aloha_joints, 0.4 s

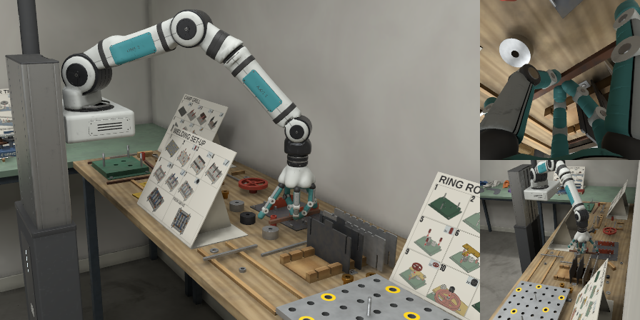R joints 44 62 75 0 43 46, 519 -444 84, 0 -1 -100, 0 -100 1, 6, tips 0 -12 145, 93 -30 144, 6 9 146, -6 9 146, -100 -32 140. Torso joints 865. Base. Camera -372 -1609 654, 50 83 -27, 86 -51 1
[0.769, 1.078, 1.308, -0.004, 0.748, 0.805, 0.04, 0.000, -0.012, 0.145, 0.093, -0.030, 0.144, 0.006, 0.009, 0.146, -0.006, 0.009, 0.146, -0.100, -0.032, 0.140, 0.865, 0.000, 0.000, 0.000]

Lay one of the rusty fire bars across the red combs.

[0.723, 0.898, 1.476, 0.008, 0.767, 1.030, 0.00, 0.000, 0.008, 0.132, 0.091, -0.030, 0.145, -0.003, -0.007, 0.134, 0.003, -0.006, 0.135, -0.100, -0.032, 0.140, 0.865, 0.000, 0.000, 0.000]
